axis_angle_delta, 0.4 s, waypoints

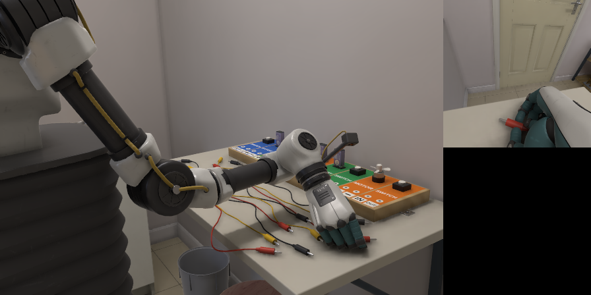R 464 -450 856, 34 -34 -87, -71 -71 0, 1, tips 18 34 106, 19 57 108, 6 44 73, -10 40 65, -21 39 59. Base. Camera -171 -803 1261, 62 74 -28, 75 -65 -5

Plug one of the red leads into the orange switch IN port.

position: 0.0 0.0 -0.1; rotation: 0.57 0.82 0.02 0.1; gripper: 0.0; thumb: 0.0 0.4 -0.1; index: 0.0 -0.3 -0.1; middle: 0.0 0.0 -0.4; ring: 0.0 0.0 -0.5; little: 0.1 0.1 -0.3
base: 0.0 0.0 0.0
